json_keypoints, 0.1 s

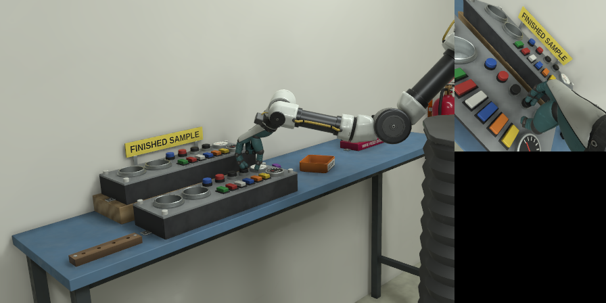R 637 -177 95, 3 0 -100, 94 -33 3, 31, tips 15 23 125, 24 69 125, 6 69 125, -10 40 66, -21 39 59. Base. Camera 271 1339 535, 27 -93 -24, -96 -26 -6
{"arm": {"points": [632.7, -176.7, 215.2, 612.7, -168.4, 94.5, 661.0, -185.4, 96.2], "thumb": [15.3, 23.2, 124.6], "index": [23.9, 69.5, 125.0], "middle": [6.5, 69.5, 124.6], "ring": [-9.9, 40.0, 66.3], "little": [-21.0, 38.9, 59.4]}, "base": [0.0, 0.0, 0.000]}

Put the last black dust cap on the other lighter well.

{"arm": {"points": [631.9, -176.8, 201.1, 607.3, -168.0, 81.1, 656.3, -185.3, 81.1], "thumb": [15.4, 23.4, 124.6], "index": [23.7, 70.3, 125.6], "middle": [6.4, 70.8, 125.5], "ring": [-10.0, 40.2, 65.8], "little": [-20.8, 38.8, 59.5]}, "base": [0.0, -0.1, 0.000]}
